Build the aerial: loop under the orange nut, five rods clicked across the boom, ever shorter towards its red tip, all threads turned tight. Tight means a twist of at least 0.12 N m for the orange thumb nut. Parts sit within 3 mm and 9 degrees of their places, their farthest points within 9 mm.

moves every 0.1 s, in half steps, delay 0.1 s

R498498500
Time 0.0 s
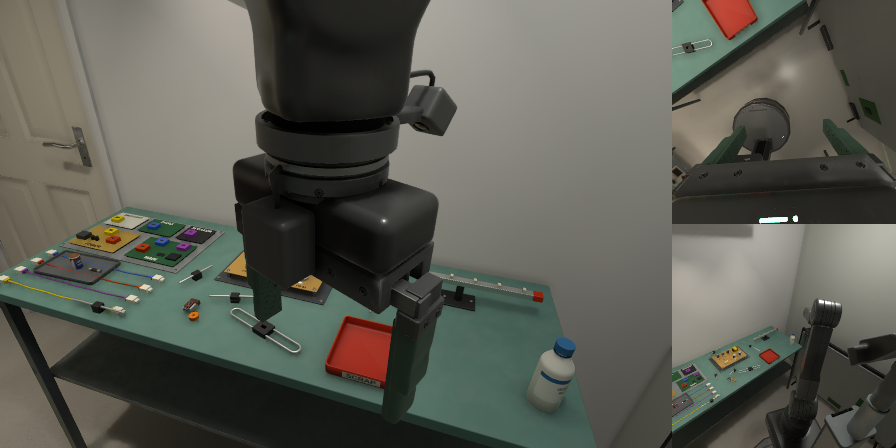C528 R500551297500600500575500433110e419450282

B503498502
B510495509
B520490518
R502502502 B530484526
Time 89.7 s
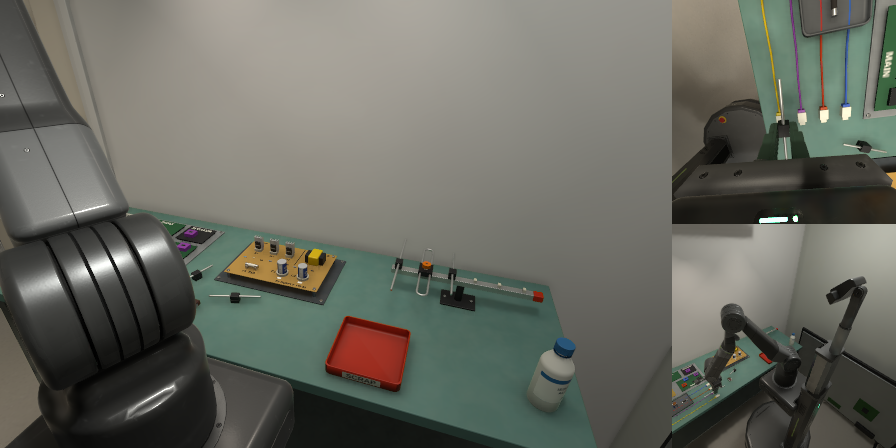C528 R390623404500600500536500593015e397480372

R605466506500526498500
R607472506500524498500
R609476506500526500500
R609478508500526500500
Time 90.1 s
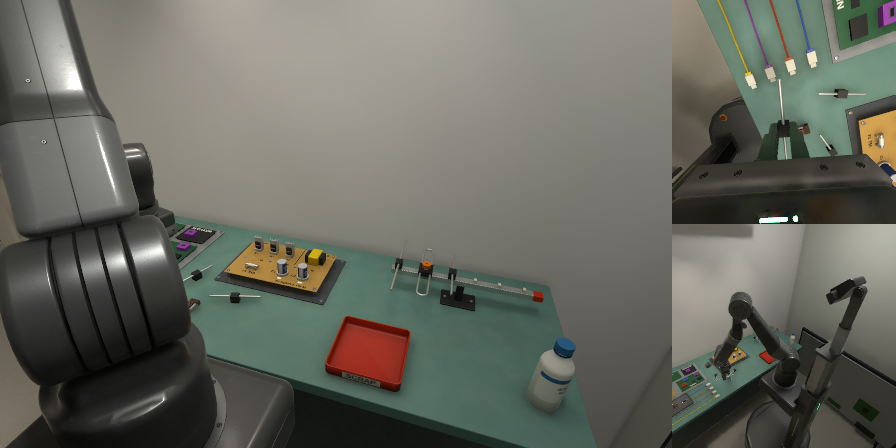C528 R414616406499600500554501584015e413472373

R607480508500526498500
R609482506500526498500
R609484506500526498500
R611486508500526498500
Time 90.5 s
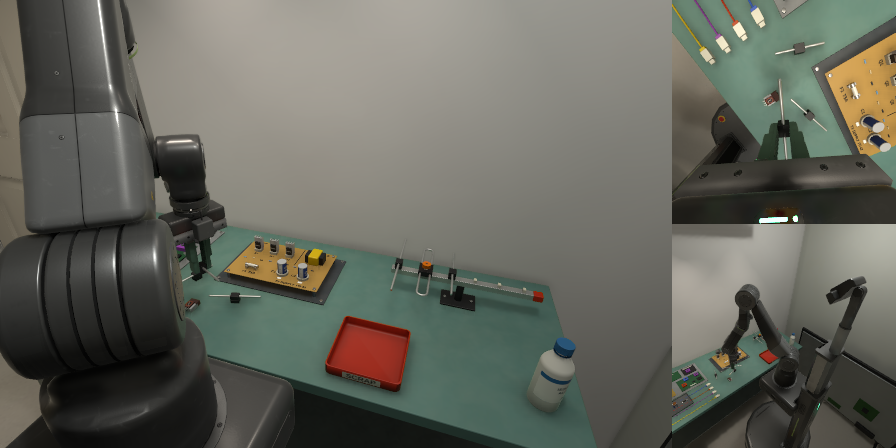C528 R437612407499600499569501572015e429467376

R609486508500526498500
R609488508500526500500
R611490508502524500500
R611492508502524498500
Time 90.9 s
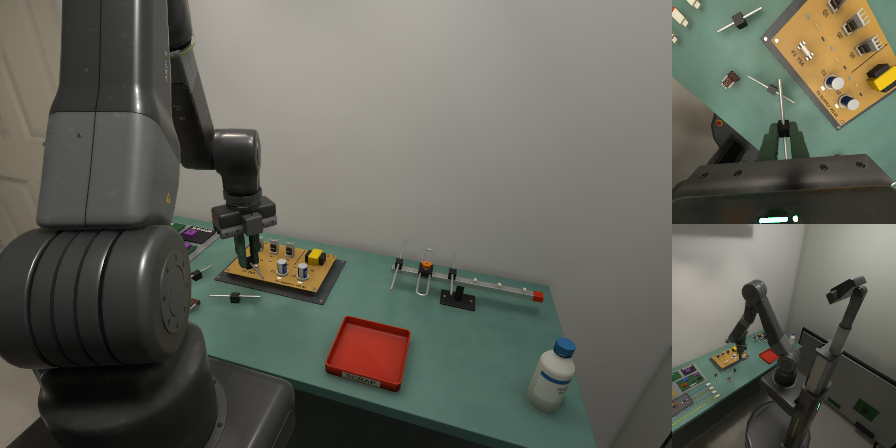C528 R461610409499600500582501557015e446465377

R609492506500526498500
R609494508500526498500
R611494508500526498500
R611494508500526498500
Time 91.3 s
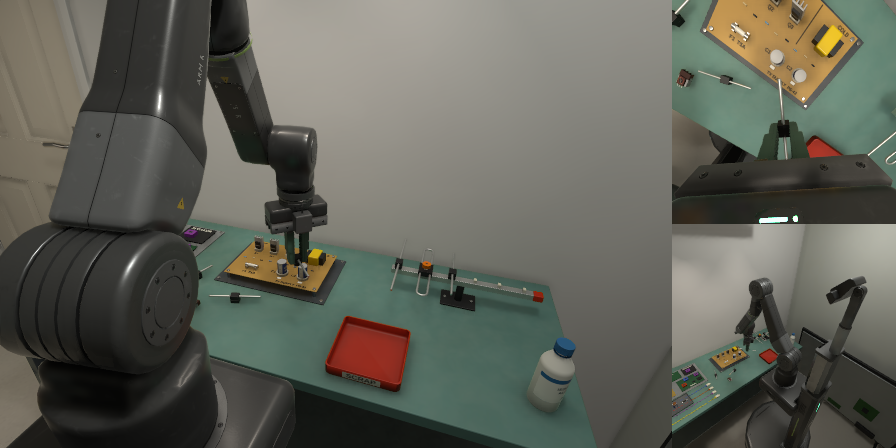C528 R486608411499600500592501540015e462466377

R609496508500526498500
R609498506500526498500
R609498506500526500500
R609498508500526500500
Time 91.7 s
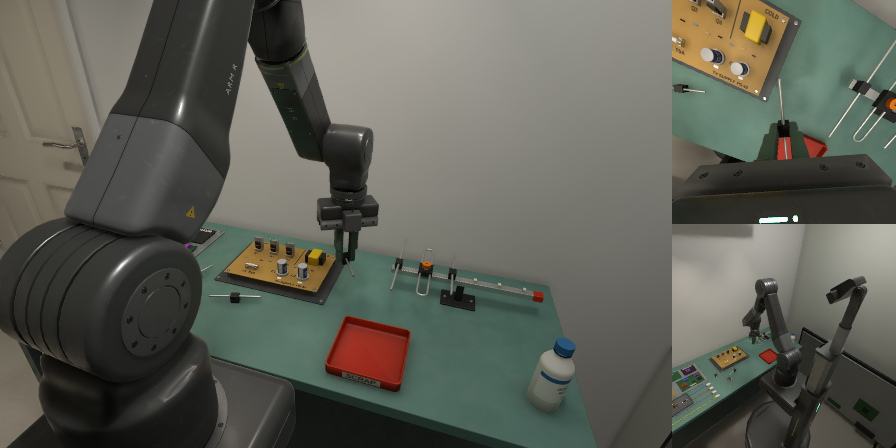C528 R510608412500600500598501520015e476469378

R607500508500526498500
R607500506500526498500
R607502506500524498500
R609506506500526500500
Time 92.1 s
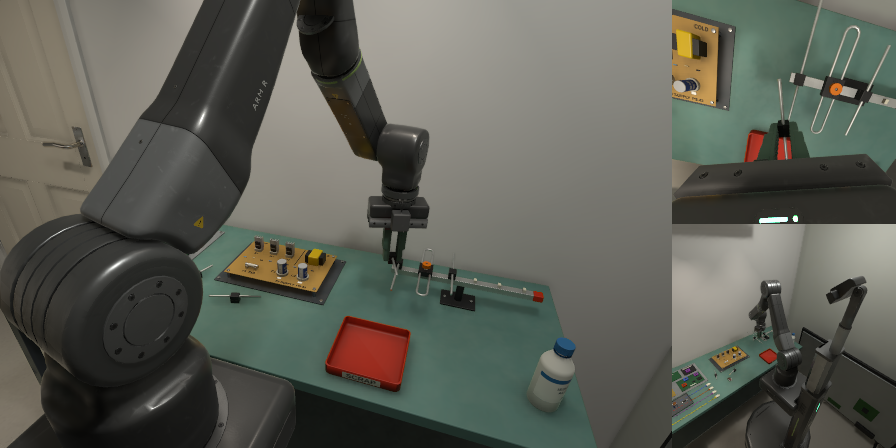C528 R534608414499600500600501501015e490474378

R609508508500526500500
R607510506500526498500
R603512506500524498500
R595516506500520498500
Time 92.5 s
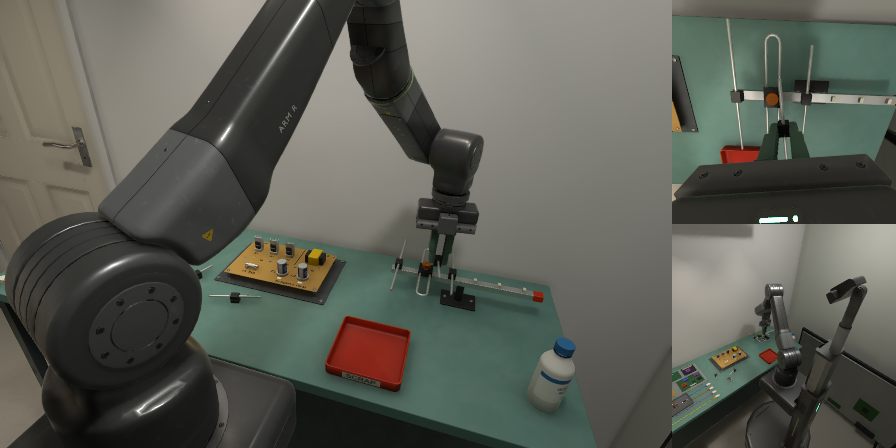C528 R558610416499600499598501481015e504484379

R584518505502516498500
R568520504502510498500
R550522503
R528524500
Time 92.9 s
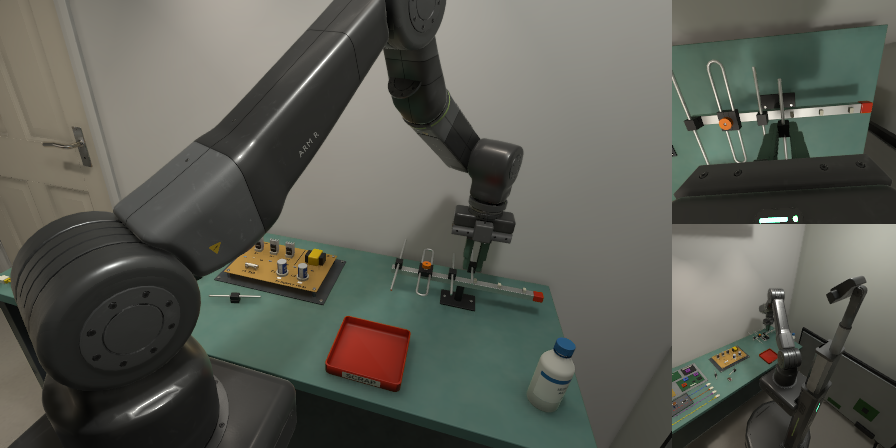C528 R576615417500600500596500471015e515494379

R510522499
R502512500500500500500
hold
hold
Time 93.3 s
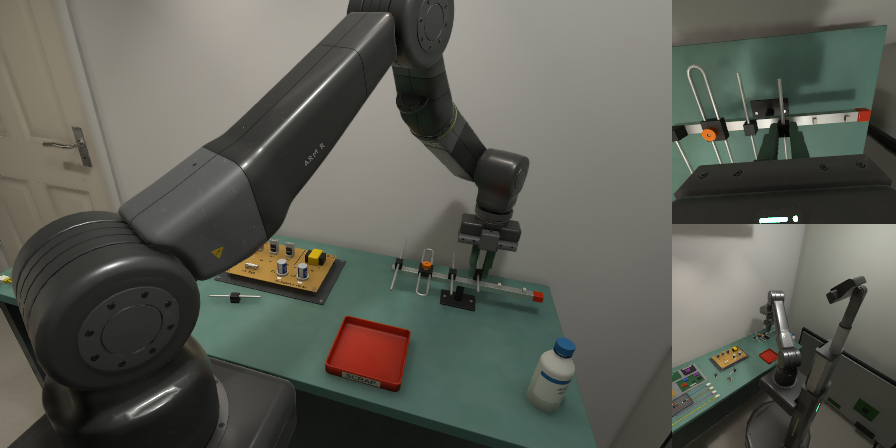C528 R579619417500600500596500471015e519500381

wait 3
R496498498
hold
R496496500
hold
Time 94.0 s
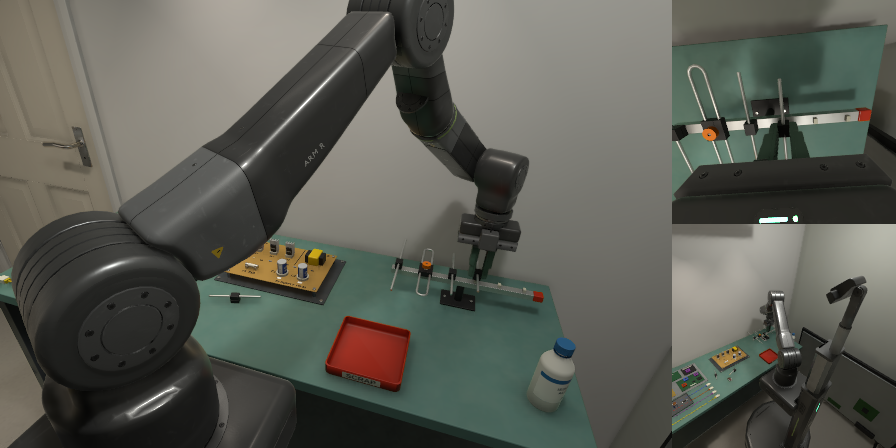C528 R579619417500600500596500471015e519500381

hold
R498498498
hold
R498500498
hold
R498504498
R498508498
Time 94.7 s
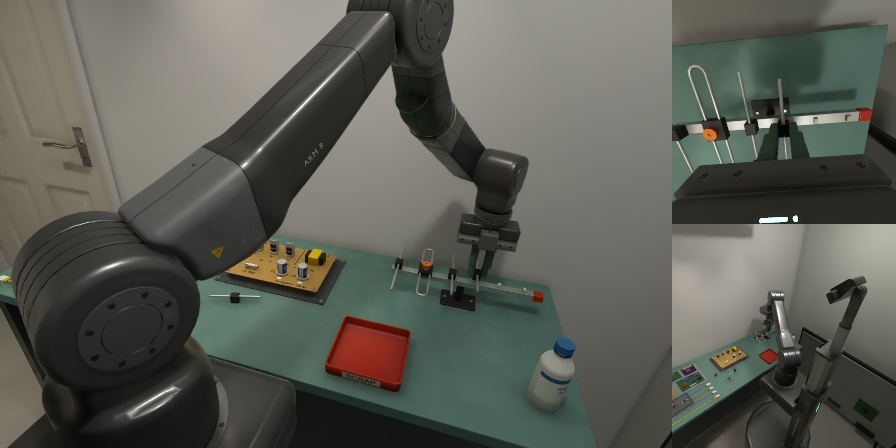C528 R579619417500600500596500471015e519500381

R498512500
R498512500
R498514498
R498516498
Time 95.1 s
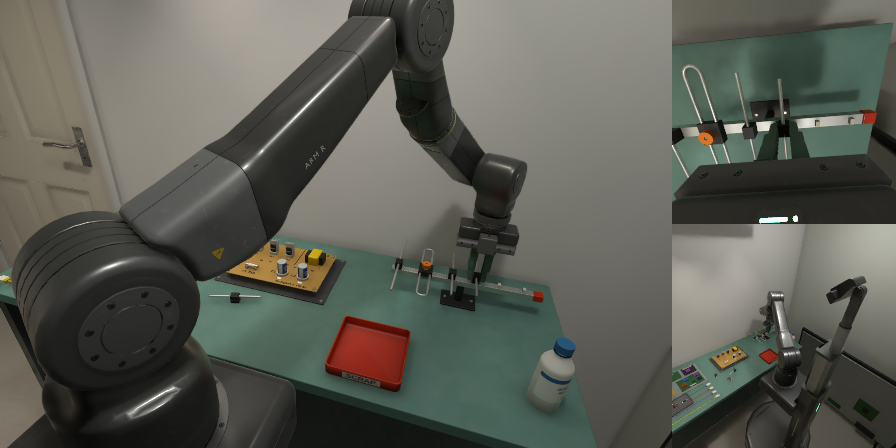C528 R579622417500600500596500471015e519501381

R498522498
R498530498
R498532498
R498536498
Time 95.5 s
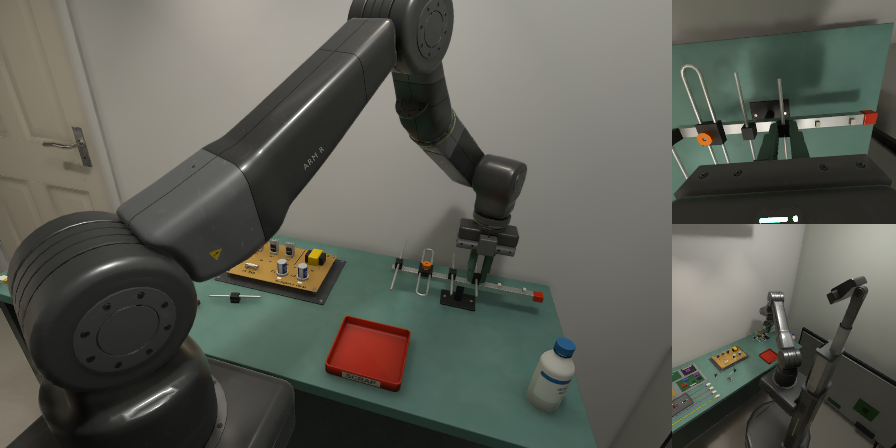C528 R579622417500600500596500471015e520502382

R498538498
hold
hold
R496516498
R496498498
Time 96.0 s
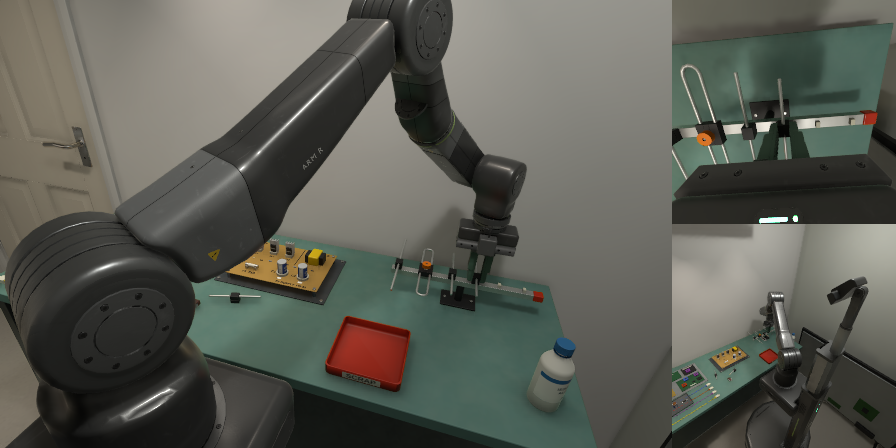C528 R579622417500600500596500471015e520502382

R498494498
hold
hold
R498494498500500500520
hold
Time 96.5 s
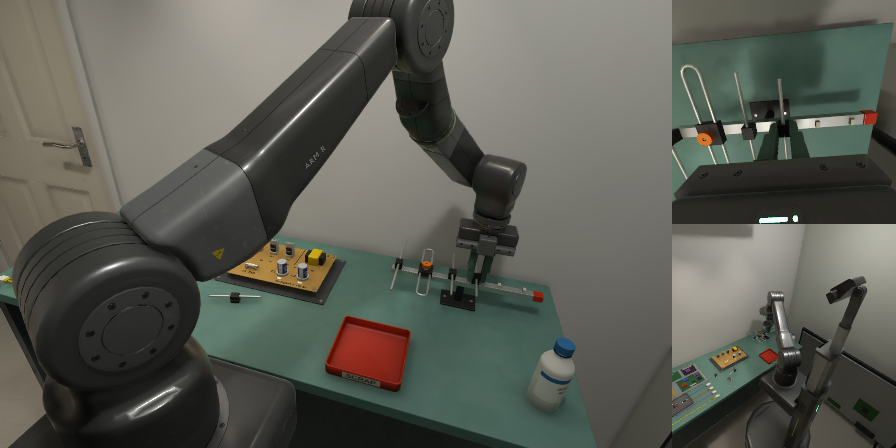C528 R579622417500600500596500471015e519501381

hold
hold
hold
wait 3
R496484498
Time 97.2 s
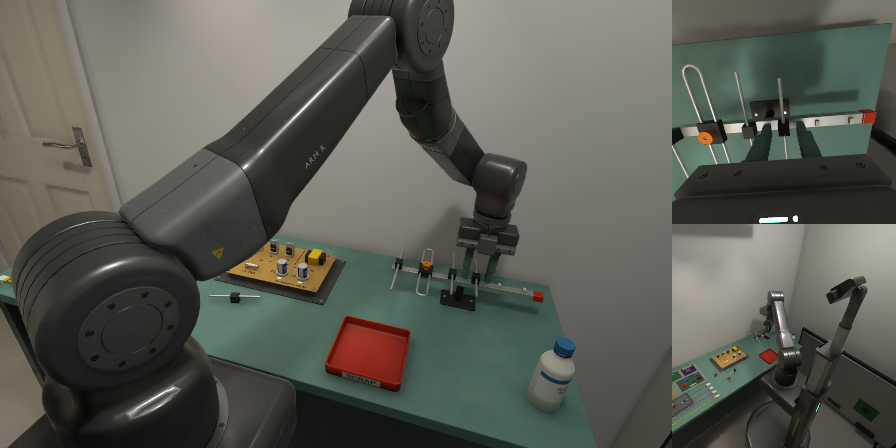C528 R579621417500600500596500471035e519501381

R492470498
R470466498500504500500
R444470497500510500500
R420474499500518500500
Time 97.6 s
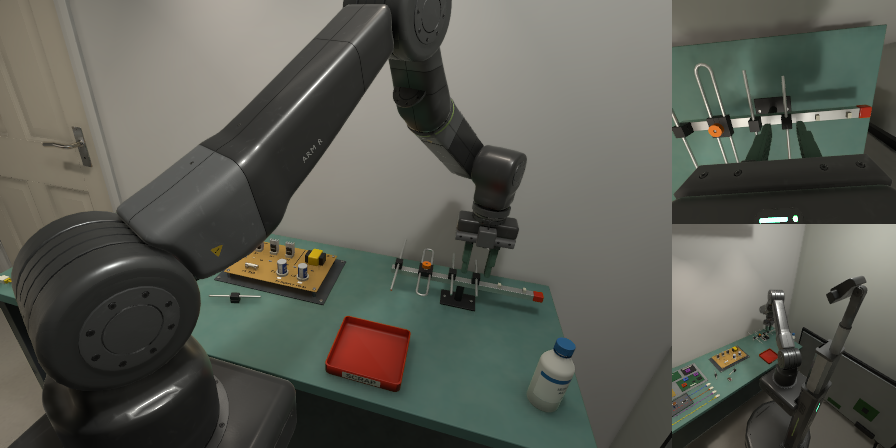C528 R576617417500600500595500470035e517496380

R404480498500526500500
R394486496500528500500
R392490496500530500500
R392494496500530502500
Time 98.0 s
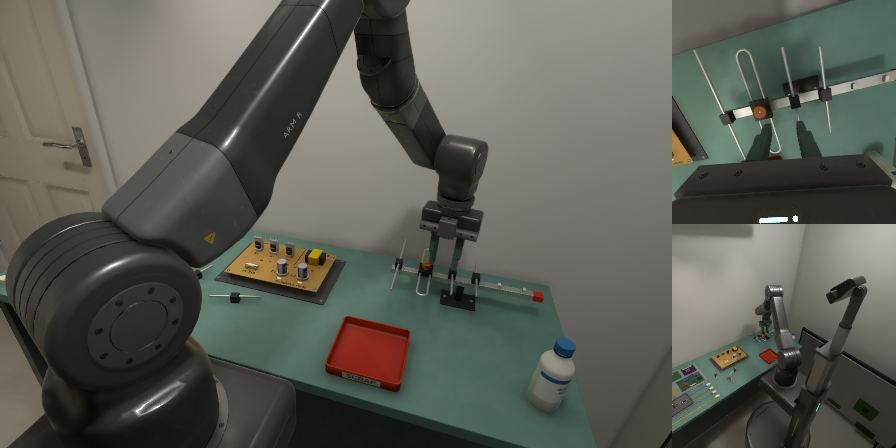C528 R556612416500600500589500454035e505485380

R392496496500528502500
R392498496500528500500
R392498496500530500500
R392498496500530502500
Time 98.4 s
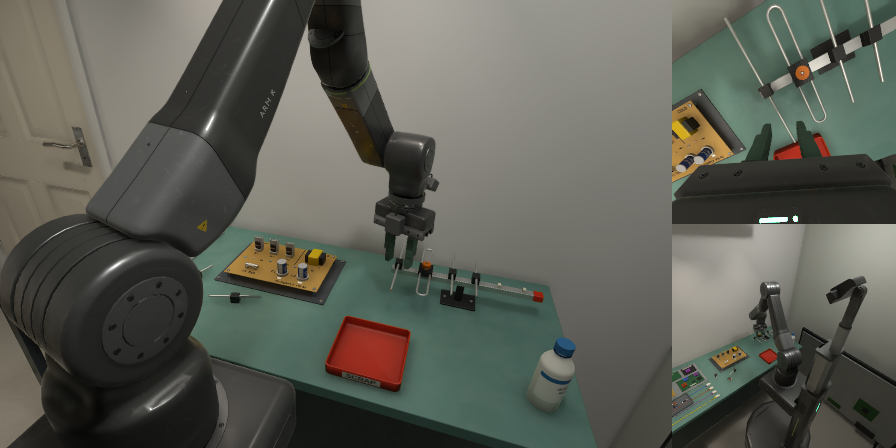C528 R532612416500600500576500435035e492477381

R392498496500528502500
R394498496500528500500
R394498496500530500500
R392498496500530502500
